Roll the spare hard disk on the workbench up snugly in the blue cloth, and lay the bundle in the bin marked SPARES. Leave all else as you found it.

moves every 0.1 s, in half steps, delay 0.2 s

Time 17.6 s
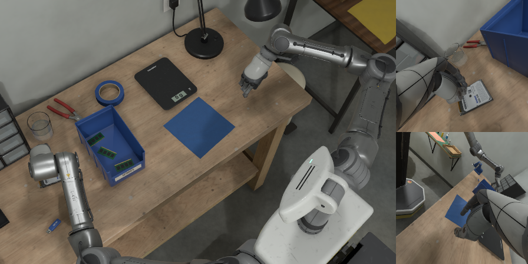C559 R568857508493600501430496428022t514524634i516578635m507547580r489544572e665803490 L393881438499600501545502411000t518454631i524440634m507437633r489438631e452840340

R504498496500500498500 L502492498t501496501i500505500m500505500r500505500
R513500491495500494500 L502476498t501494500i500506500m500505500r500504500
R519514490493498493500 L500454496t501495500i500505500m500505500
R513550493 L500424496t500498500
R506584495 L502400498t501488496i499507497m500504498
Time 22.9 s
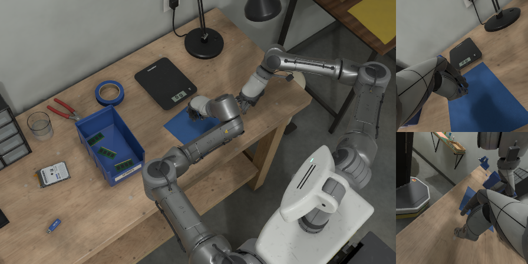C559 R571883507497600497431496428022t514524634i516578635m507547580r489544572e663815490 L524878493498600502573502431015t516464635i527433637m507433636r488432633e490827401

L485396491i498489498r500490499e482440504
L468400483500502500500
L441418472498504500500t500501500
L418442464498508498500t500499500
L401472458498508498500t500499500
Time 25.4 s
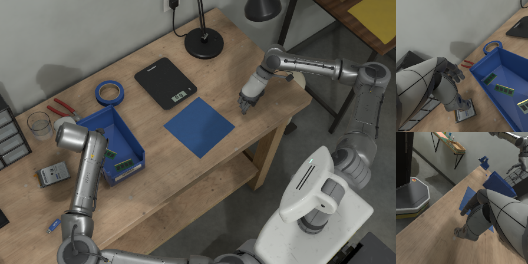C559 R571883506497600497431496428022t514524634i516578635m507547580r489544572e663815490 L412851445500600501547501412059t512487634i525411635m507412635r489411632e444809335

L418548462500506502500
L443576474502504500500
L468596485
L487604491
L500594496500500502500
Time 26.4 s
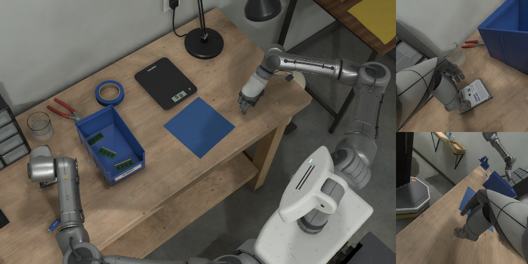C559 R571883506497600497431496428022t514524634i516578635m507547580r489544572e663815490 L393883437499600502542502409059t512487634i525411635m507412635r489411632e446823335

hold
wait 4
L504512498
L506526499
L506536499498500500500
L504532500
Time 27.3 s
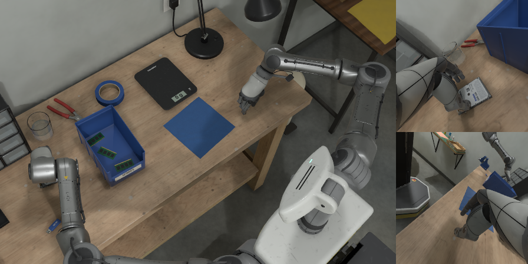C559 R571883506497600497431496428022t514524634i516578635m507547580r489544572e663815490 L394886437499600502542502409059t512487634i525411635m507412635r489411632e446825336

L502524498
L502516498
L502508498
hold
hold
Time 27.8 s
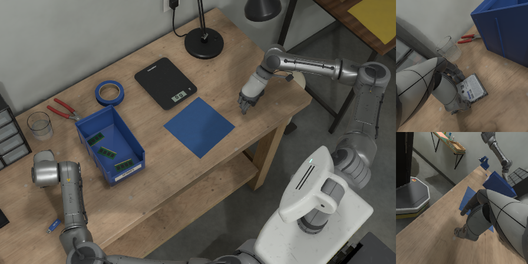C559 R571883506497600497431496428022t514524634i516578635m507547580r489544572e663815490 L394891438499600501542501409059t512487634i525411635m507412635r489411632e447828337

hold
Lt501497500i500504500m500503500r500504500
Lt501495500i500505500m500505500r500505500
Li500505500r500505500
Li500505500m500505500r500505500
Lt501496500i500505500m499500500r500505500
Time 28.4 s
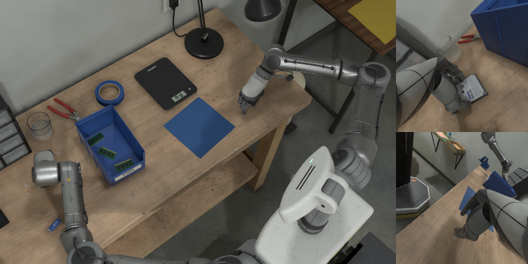C559 R571883506497600497431496428022t514524634i516578635m507547580r489544572e663815490 L394891438499600501542501409053t513485634i525415635m507415635r489416632e447828337

Lt500501500i500505500r500506500
Li500505500r500506500
Lt501491499i499505499m500503499r500501500
Lt501480497i499510498m501506499
Lt502472495i498515497m500508499
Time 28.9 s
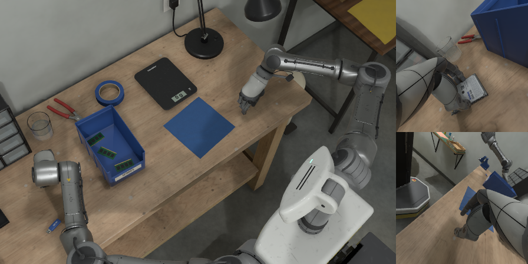C559 R571883506497600497431496428022t514524634i516578635m507547580r489544572e663815490 L394891438499600501542502409051t513484634i525418636m506415635r489422632e447828337

Lt502472495
Lt502473494
Lt502473494m500508498
Lt502473494
Lt502473495
Lt502473494
Lt502473494
Lt502473494
Lt502473494
L502500496t502473494
L502490496t502473494e498490504
L502474498t502473495
L502454498t502473495
L502448498t502473494
L502456496t502473494
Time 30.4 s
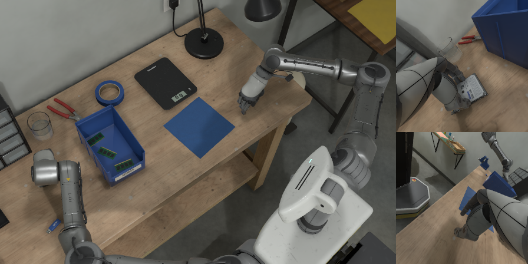C559 R571883507497600497431496428022t514524634i516578635m507547580r489544572e663815490 L394887438499600501542501409051t513483634i525418636m506415635r489422632e446825336

L502474498t502473494
Lt502473494
Lt502473494
Lt502473494
Lt502473494
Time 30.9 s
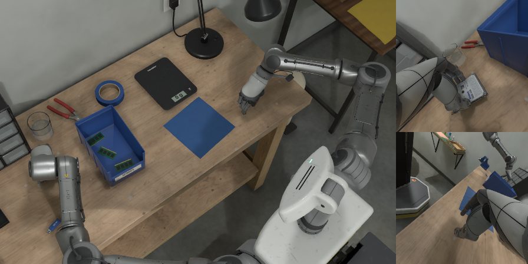C559 R571883506497600497431496428022t514524634i516578635m507547580r489544572e663815490 L394881438499600501542501409051t513483634i525418636m506415635r489422632e445822335

L502488498t502473494
L502472498t502473494
L502446498t502473494
L502420496t502473494
L506400499t502473494
L514392503500498500500t502473494e494444505
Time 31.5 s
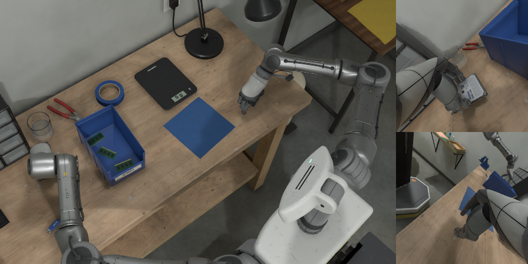C559 R571883506497600497431496428022t514524634i516578635m507547580r489544572e663815490 L394874438499600501542501409051t513483634i525418636m506415635r489422632e444818334

L537404512t502473494
L565426523500496500500t502473494
L590456533500494500500t502473494
L601480540500492498500t502473494
L605494541500492498500t502473494
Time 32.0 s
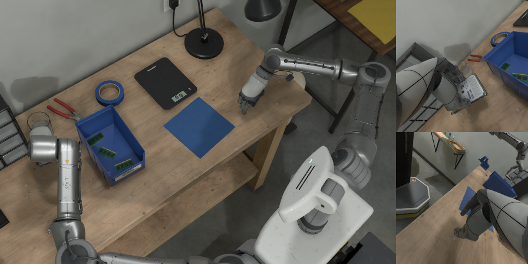C559 R571883506497600497431496428022t514524634i516578635m507547580r489544572e663815490 L403852441498600501545502411051t513483634i525418636m506415635r489422632e443808334

L605500541500492498500t502473494
L605498539500492500500t502473494e508506541
L607498539500492500500t502473494e511506547
L607498539500492500500t502473494e514508555
L605498541500492500500t502473494e518512562
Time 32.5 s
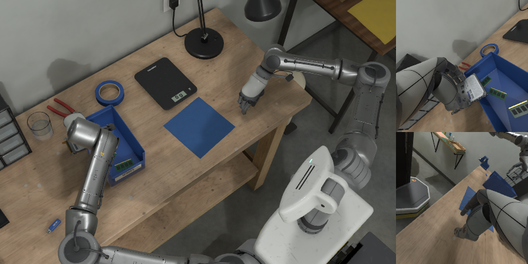C559 R571883506497600497431496428022t514524634i516578635m507547580r489544572e663815490 L430850453499600501552502414051t513483634i525418636m506415635r489422632e445809342

L605498541500492500500t502473494e521508566
L605498539500492498500t502473494
L605498539500492498500t502473494
L605496539500492500500t502473494
L605498539500492500500t502473494
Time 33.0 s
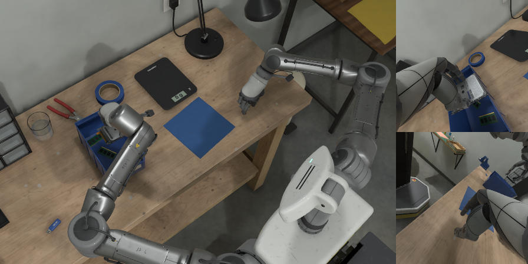C559 R571883507497600497431496428022t514524634i516578635m507547580r489544572e663815490 L457850464499600501558502419051t513483634i525418636m506415635r489422632e450812358

L605498539500492500500t502473494e545498582
L603498540500492500500t502473494
L605496539500492500500t502473494
L604498537500492500500t502473494
L605496539500492500500t502473494
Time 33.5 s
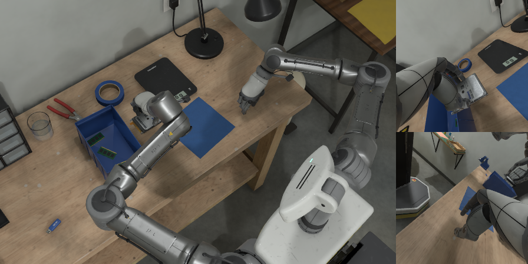C559 R571883507497600497431496428022t514524634i516578635m507547580r489544572e663815490 L483851476499600501564502423051t513483634i525418636m506415635r489422632e461812378

L605498539500492500500t502473494e572496577
L605500539500492500500t502473494e576492573
L600512536500492500500t502473494
L594532535502494500500t502473494
L575558528502496500500t502473494
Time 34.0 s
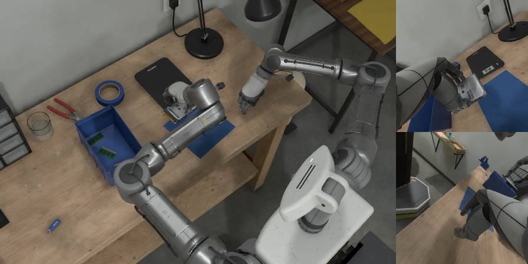C559 R571883507497600497431496428022t514524634i516578635m507547580r489544572e663815490 L510851488499600500570501428051t513483634i525418636m506415635r489422632e479812397

L550584517502496500500t502473494
L525598507t502473494e533552511
L508602499t502473494e518552498
L500588496t502473494e512546495
L497564494t502473494
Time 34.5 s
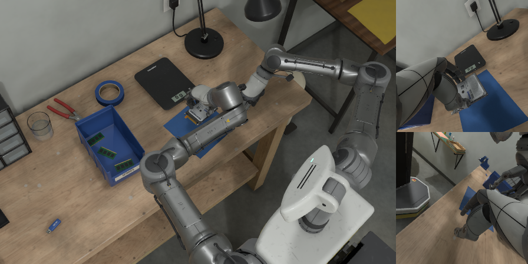C559 R571883507497600497431496428022t514524634i516578635m507547580r489544572e663815490 L525870494499600500572501431051t513483634i525418636m506415635r489422632e490823403

L499536494t502473494
L500514496t502473494
Lt502473494
Lt502473494
Lt502473494
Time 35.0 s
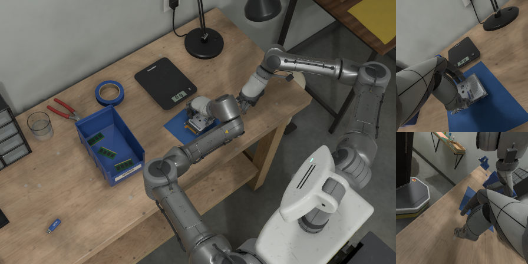C559 R571883507497600497431496428022t514524634i516578635m507547580r489544572e663815490 L525882494499600501572501431051t513483634i525418636m506415635r489422632e491829402

Lt502473494
Lt502473494
L500496496t502473494
Lt502473494
Lt502473494
Lt502473494
Lt502473494
L500498496t502473494
L500508496t502473494
L500520496t502473494
L500528496t502473494
L500532498t502473494
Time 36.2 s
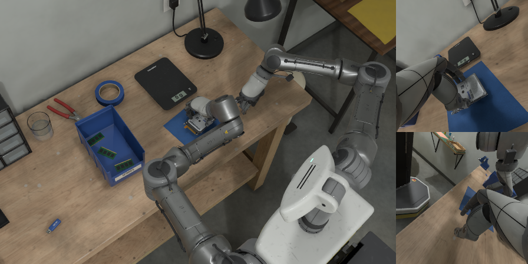C559 R571883507497600497431496428022t514524634i516578635m507547580r489544572e663815490 L524884493499600501572501431051t513483634i525418636m506415635r489422632e491830401

L500528496t502473494
L500518496t502473494
L498506496t502473494
Lt502473494
Lt502473494
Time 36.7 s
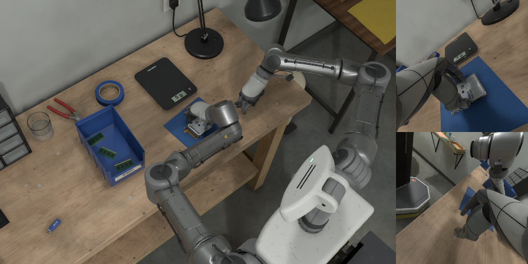C559 R571883507497600497431496428022t514524634i516578635m507547580r489544572e663815490 L524891493499600501572501431051t513483634i525418636m506415635r489422632e492834401

L500500498t502473494
Lt502474494i499515497
L500500496500500502500t501481497i499510498m500505499r500497500
Lt500495499i500500499m500499499r500491500
Lt499505500i500493500m500495500r500488500
Lt499507500i500492500m500495500
Lt499508500i500492500
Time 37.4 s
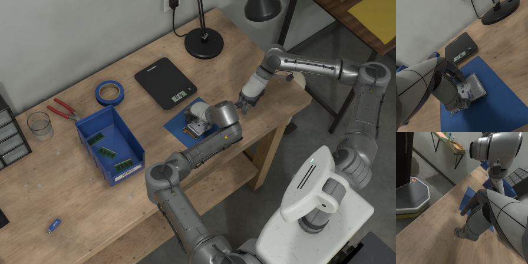C559 R571883506497600497431496428022t514524634i516578635m507547580r489544572e663815490 L524891493498600501572502431053t513483634i525416635m506413635r489413632e493833401

Lt499506500
Lt499505500i499500500r500499500
Li500501500
Li500501500
hold
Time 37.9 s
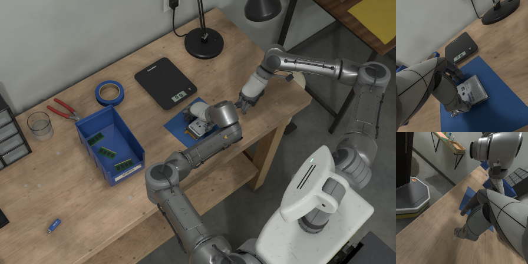C559 R571883507497600497431496428022t514524634i516578635m507547580r489544572e663815490 L524891493498600501572502431065t512490634i525409635m506409635r489409632e493833401

Lt500501500
L500496498
L500484498
L502472496t500500499e499482506
L500462496t500499500
L500462498t500498500
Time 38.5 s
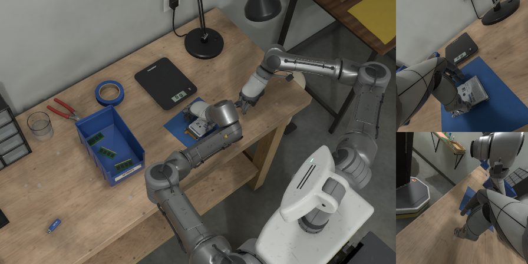C559 R571883507497600497431496428022t514524634i516578635m507547580r489544572e663815490 L524888493498600501572502431066t512491634i525409635m506409635r489409632e492832401

L500476498
hold
hold
hold
Li500499500m500501500
Lt499505501i498494501m499512497r500507498
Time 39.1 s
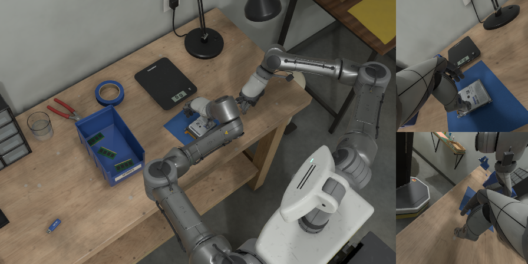C559 R571883507497600497431496428022t514524634i516578635m507547580r489544572e663815490 L524883494498600501572502431064t512489634i525409635m506409635r489409632e491829402

Lt498512501i495486501m499535477r499526488
Lt497517499i493483499m500539458r500545464
Lt498515498i494487498m501525454r501537450
Lm501509475r501515459
Lm501503491r501502479
Lm500500495r500500492
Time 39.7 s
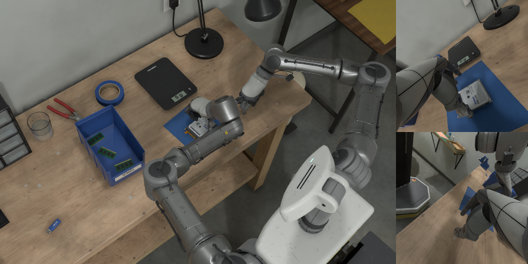C559 R571883507497600497431496428022t514524634i516578635m507547580r489544572e663815490 L524883493498600501572502431072t509508633i517389635m506452587r489457585e491829402

hold
L499490494t501493501i500503501
L499476492500504500500t502490501i500507501
L498470484500514500500t502489501i500509501
L497476474500524500500t502490500i500510500
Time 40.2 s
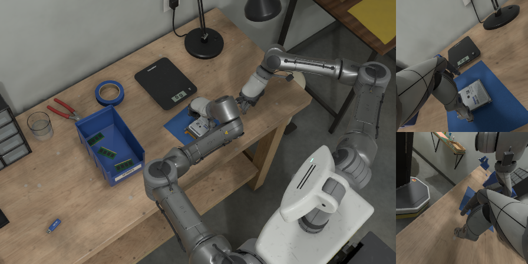C559 R571883507497600497431496428022t514524634i516578635m507547580r489544572e663815490 L524882493498600501572502431068t509506634i517390635m506453580r489457572e490828401

L495486468502532500500t502490500i500509500
L494496464502536498500t502489500i500510500e448492465
L494502462500538498500t502489500i500510500
L494504462500538500500t502490500i500510500
L496504462500540500500t502490500i500510500
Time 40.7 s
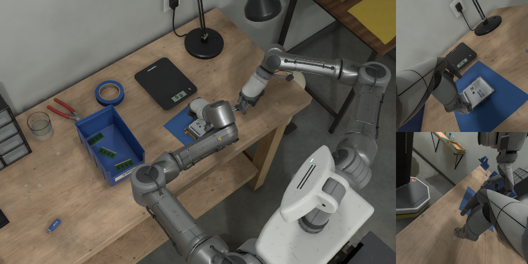C559 R571883506497600497431496428022t514524634i516578635m507547580r489544572e663815490 L524879488498600502556503417045t512490634i517405636m506453580r489457572e481827395

L496502462500540498500i499510500
L494502462500538498500t500498499i500505499r500500499
L494504462500538498500t499504500i499501500
L494504462500538498500t500502500i500502500
L494504462500538500500i500501500e464486462
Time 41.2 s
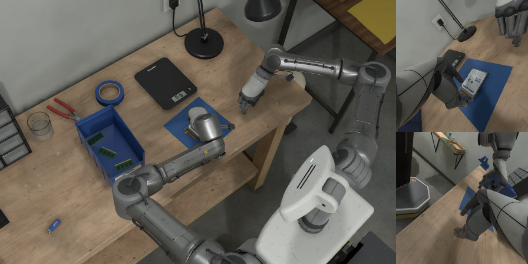C559 R571883506497600497431496428022t514524634i516578635m507547580r489544572e663815490 L523880478499600503521503402025t514478634i517420635m506453580r489457571e468826383

L494504462500538500500t501489499i501511498m500500499r500499499e466482463
L494502464500538498500t500499500i500501500m500500501r500500501e468478465
L494502462500538498500t500501500i500499500e473478469
L494502462500538498500t499502501i499497501m500500501e475474470
L494504464500538498500e477470474
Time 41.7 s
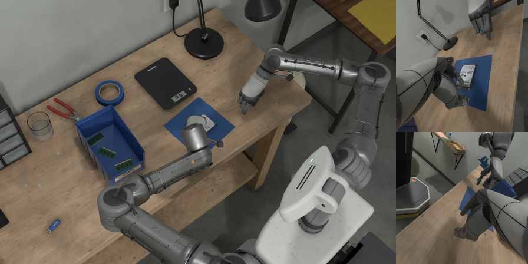C559 R571883507497600497431496428022t514524634i516578635m507547580r489544572e663815490 L521881469500600504486504401021t514476634i517424635m506453580r489457571e459821373

L494504464500538500500
R495498492 L494504464500538500500t500499500
R486498485 L494502462500540500500
R475498472 L494502464500538498500
R462498460 L494502464500536498500
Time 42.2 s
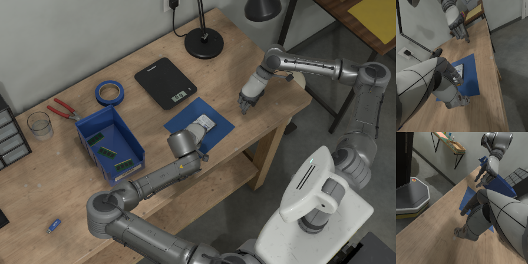C559 R570883506497600497431496428022t514524634i516578635m507547580r489544572e662815490 L520883460501600504454504411022t514476634i516422636m506453580r489457572e454813367

R459498458 L495502470500530498500
R468498465 L496500478500522500500
R482496478 L499500486498512500500
hold
R497498494
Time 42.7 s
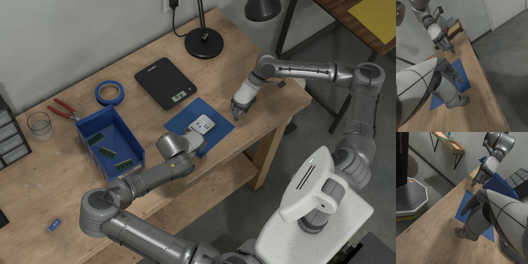C559 R562883498498600497431496428022t514524634i516578635m507547580r489544572e659817491 L519883453503600504432505427022t514476634i516422636m506453580r489457572e453803366

L500498498500500500500
hold
hold
R491500491 L507500505
R480504484 L516504516e515498529
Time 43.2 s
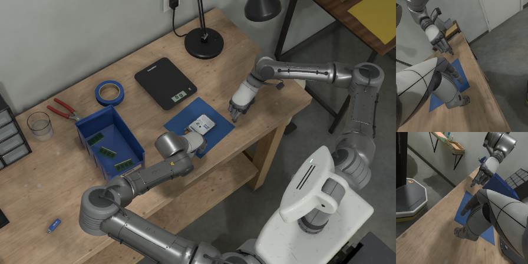C559 R561883497497600497431496428022t514524634i516578635m507547580r489544572e659817491 L519883453503600503431504427022t514476634i516422636m506453580r489457572e453803366

R467510475500498500500 L528510533500502500500e527506547
R459516470e477516506 L531516545e534512553
R465528473 L526528536
R480534484 L516536518
R493532491 L506534503
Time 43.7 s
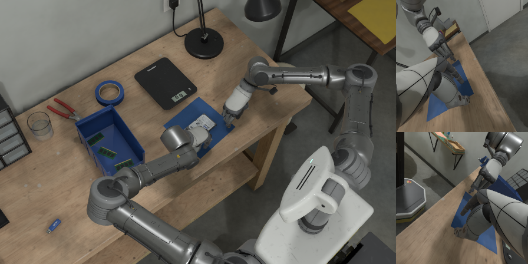C559 R554887492497600497431496427022t514524634i516578635m507547580r489544572e653821493 L525887462503600503431504428022t514476634i516422636m506453580r489457572e459805376

R499520494 L502522498
R502510496 L500510496
hold
R500500498 L500502498
R500500498498500500500
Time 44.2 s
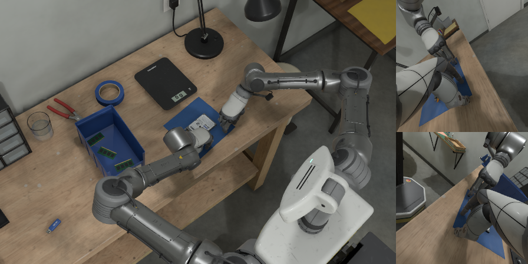C559 R553893491497600497431496427022t514524634i516578635m507547580r489544572e652824493 L526892463503600503431504428022t514476634i516422636m506453580r489457572e460810377

hold
Rt500499501
R500500498t500501500i500498500 Lt500498500i500503500
Rt501505500i500495500 L502500498t501495500i500506500
R498500496 Li500506500
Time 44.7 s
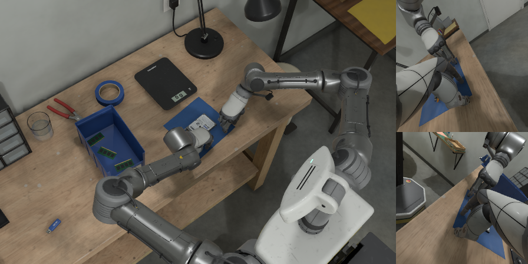C559 R553892491497600497431496427022t514524634i516578635m507547580r489544572e652824493 L526892463503600503431504428022t514476634i516423636m506453580r489457572e460810377

Ri500495500 L502500500t501494500i500506500
R497500494t501504500i500495500 L502500500t501495500i500506500
R497500494i500495500 L504500500t501495500i500506500
R497500494t501504500i501495500 L504500500t501495500i501507500
R497500494t501505500i501495500 Lt501495500i501507500
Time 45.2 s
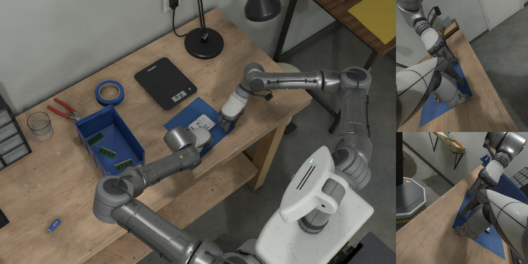C559 R553892491497600497431496427014t515528634i516570636m507547580r489544572e651825493 L526892463503600503431504428011t515470635i517432636m506453580r489457572e460810377

R497500494t501505500i500495500 L502500500t501494500i501507500
R495500494t501505500i500495500 L504500500t501494500i500507500
Rt501505500i500494500 L504500500t501493500i500507499
R497500494t501506500i501494500 L504500500t501493499i501507498
R497500494t501506500i501494500 Lt501493499i501506498
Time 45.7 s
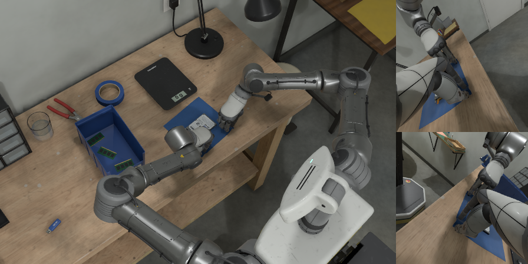C559 R552892490497600497431496427005t516533635i517562636m507547580r489544572e651825493 L527892464503600503431504428000t516464635i518443636m506453580r489457572e461810378

R497500494t501506499i501494499 L504500500t501494500
R497500494t501507500i501494499 Lt501494500
R497500494i501495499 Lt501492499
Rt501506500 Lt502490499
Rt501508499 Lt501492498i500501500
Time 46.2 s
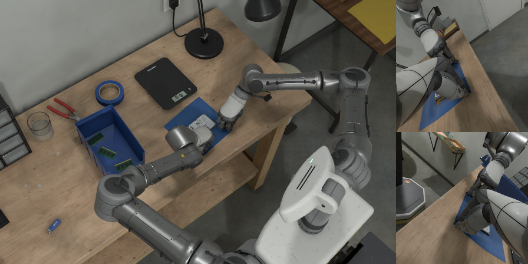C559 R551892489497600497431496427000t516539635i518555636m507547580r489544572e651825493 L527892464503600503431504428000t517460636i518445635m506453580r489457572e461810378

Rt501508498i500496499 L502500498t502485495i502509497m500500498r500499498
R498492498t502515496i502489496m500500498r500500498 L500492500t503479492i503517493m500500496r500500497
R496484500t503521493i503482493m500500496r500500497 L496482500t503478492i504520492r500500497
R494474501t503523492i503479491r500500497 L496476500t503478492m500500497r500500497
R496474500t502522492m500500497r500500497 L498476500t503478491m500500497r500500497
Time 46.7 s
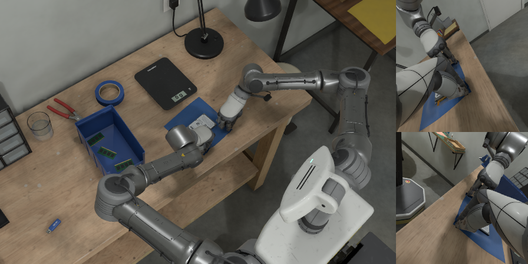C559 R551891490497600496431496427000t517541636i519555636m507547578r489544570e650824493 L527891465503600503431504428000t517458636i518444636m506453577r489457569e461809378

R498482500t503523491m500500497r500500497 L498482498t503477491m500500497r500500497
Rt503523491m500500497r500500497 Lt503477492m501500497r500499497
Rt503523492m500500497r500500497 Lt503477492m501500497r500499497
Rt503523492m500500497r500501497 Lt503477492m500500497r500499497
Rt503523492m500500497r500501497 Lt503477491m500500497r500499497
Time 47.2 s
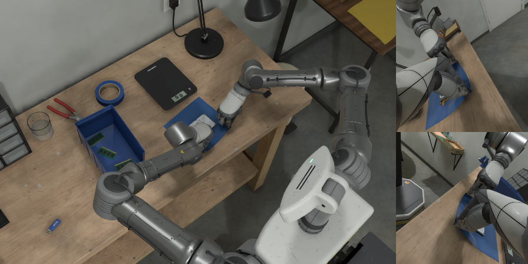C559 R550888490497600496432495427000t517540636i519554635m507547573r489544565e650823493 L526888465503600503431504428000t517458636i518445635m507453572r489456564e461806378

Rt503523492m500500497r500501497 Lt503477491m500499497
Rt503523492m500501497r500501498 Lt503477491r500499498
Rt503523492r500501499 Lt503477491m500499499r500499499
Rt503523492m500501499r500502499 Lt503477491
Rt503523492 Lt503477491
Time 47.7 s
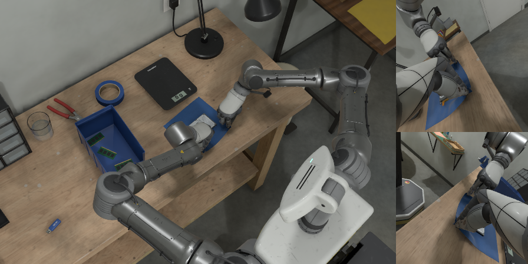C559 R550888490497600496431495427000t517541636i519554635m507548568r489547560e650823493 L526888465503600503431504428000t517458636i518445635m507452568r489454560e461806378

Rt503523492 Lt503477491
Rt503523492 Lt503477491
Rt503523492 Lt503477491
Rt503523492 Lt503477492
Rt503523492 Lt503477492
Rt503523492 Lt503477491
Rt503523492 Lt503477491
Rt503523492 Lt503477491
Rt503523492 Lt503477491
Rt503523492 Lt503477491
Rt503523492 Lt503477491
Rt503523492 Lt503477491
Rt503523492 Lt503477491
Rt503523492 Lt503477491
Rt503523492 Lt503477491
Rt503523492 Lt503477491
Rt503523492 Lt503477491
Rt503523492 Lt503477491
Rt503523492 Lt503477491
Rt503523492 Lt503477491
Rt503523492 Lt503477491
Rt503523492 Lt503477491
Rt503523492 Lt503477491
Rt503523492 Lt503477491
Rt503523492 Lt503477491
Rt503523492 Lt503477491
Rt503523492 Lt503477491
Rt503523492 Lt503477491
Rt503523492 Lt503477491
Rt503523492 Lt503477491
Rt503523492 Lt503477491
Rt503523492 Lt503477491
Rt503523492 Lt503477491
Rt503523492 Lt503477491
Rt503523492 Lt503477491
Rt503523492 Lt503477491
Rt503523492 Lt503477491
Rt503523492 Lt503477491
Rt503523492 Lt503477491
Rt503523492 Lt503477491
Rt503523492 Lt503477491
Rt503523492 Lt503477491
Rt503523492 Lt503477491
Rt503523492 Lt503477491
Rt503523492 Lt503477491
Rt503523492 Lt503477491
Rt503523492 Lt503477491
Rt503523492 Lt503477491
Rt503523492 Lt503477491
Rt503523492 Lt503477491
Rt503523492 Lt503477491
Rt503523492 Lt503477491
Rt503523492 Lt503477491
Rt503523492 Lt503477491
Rt503523492 Lt503477491
Rt503523492 Lt503477491
Rt503523492 Lt503477491
Rt503523492 Lt503477491
Rt503523492 Lt503477491
Rt503523492 L500498498t503477491
R496488502498500496500t503523492 L494490501496500496500t503477491
R489478511493500493500t503523492 L486480505491500493500t503477491
R478472524487500487500t503523492 L472474517487500487500t503477491
R469476535482500480500t503523492 L463476528482500482500t503477491
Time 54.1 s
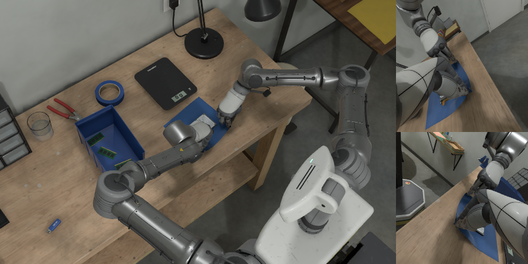C559 R550886491500600494431496427000t517541636i519554635m507548568r489547560e648823494 L525886466505600500431504428000t517458636i518445635m507452568r489454560e461803379

R462486542477500476500t503523492 L457484533478500478500t503477491
R460496542475500474500t503523492 L457494533475500474500t503477491e525562528
R464506538477500474500t503523492 L461506530475500474500t502479493
R467512534479500476500t503523491 L467512528477500476500t502479492
R476514523484500482500t503523491 L476514519482500482500t502479492
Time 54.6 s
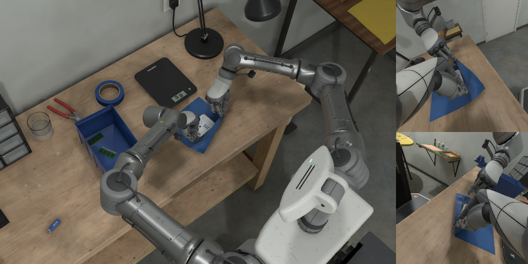C559 R541884501519595475430495428000t517541636i519554635m507548568r489547560e624825496 L515884474525595482432504427000t517456635i518446635m507452568r489454560e466812384

R483512514489500487500t503523492 L483512512487500487500t501498499i500499500m500500502r500501502
Rt503523492 L492506503493500495500m500501506r500502505
R498500498t503523492 Lt501490496i501509497m500501507r500502506
R502498496502500498500t503523492 Lt502488496i502511496m500500499r500499499
Rt503523492 Lt501494498i501506498m500500497r500499497
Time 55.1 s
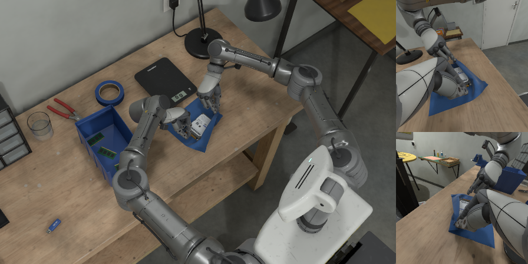C559 R538886505528590466430495429000t517541636i519554635m507548568r489547560e610827495 L512886477535590473432504427000t517456635i518444636m507453574r489456565e472819389

Rt503523492 L500500498i501504499m500500499r500499499
Rt503523492 L500500498i501505498r500501502
Rt503523492 Lt501495498i501505498m500500502
Rt503523492 Lr500501502
Rt503523492 Lm500500501r500500501
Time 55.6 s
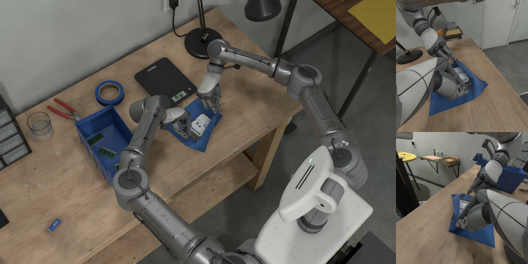C559 R538886505529590466430496429000t517541636i519554635m507548568r489547560e610827495 L512886477534590473432504427000t517456635i518444636m507453572r489455564e472819390

Rt503523492
Rt503523492
Rt503523492
Rt503523492 Li501504499
Rt503523492 Lt501496498
Rt503523492
Rt503523492
Rt503523492
Rt503523492
Rt503523492
Rt503523492
Rt503523491 Li500503499
R502496498t501515494i501488495m500500502r500499502 L499498494t500501499i500498500m500500502r500500501
R504498500t499498498i498509501m500500506r500497507 L497498492t498513500i498486501m500500504r500501504
R504498500t497485498i497523501m500501508r500499507 L495498492t497521500i498478500m500500506r500501505
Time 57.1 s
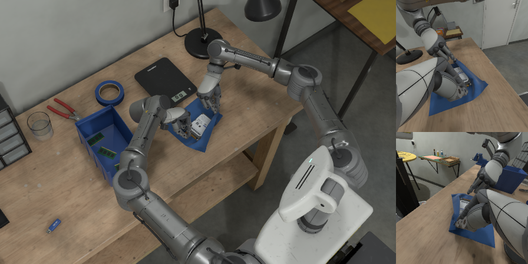C559 R538886505529590466430496429000t517541636i519554635m507548569r489547561e610827495 L512886477534590473432504427000t517457634i518443636m507453574r489455566e472819389

R504498500t497483499i498523500m500498509r500499506 L495496492t497519500i498481500r500501504
R504496502m500498505r500499505 L495496492t498510500
R504494502i500505499m500499503 L495496492
R498484504502500502500t500499500e482488502 L492486499t500500501
R491472513i500499500 L484472506502500502500t500499500
